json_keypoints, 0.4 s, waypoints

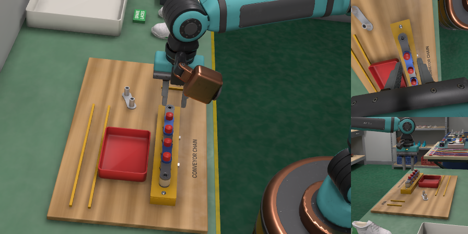R 667 -60 129, 0 0 -100, -92 39 0, 34. Camera 1132 929 972, -33 -70 -63, -93 35 10
{"arm": {"points": [667.4, -60.0, 249.1, 692.3, -70.5, 129.1, 642.6, -49.6, 129.1]}}

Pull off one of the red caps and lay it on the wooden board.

{"arm": {"points": [671.5, -65.7, 205.9, 696.7, -76.4, 86.0, 647.1, -55.7, 85.8]}}
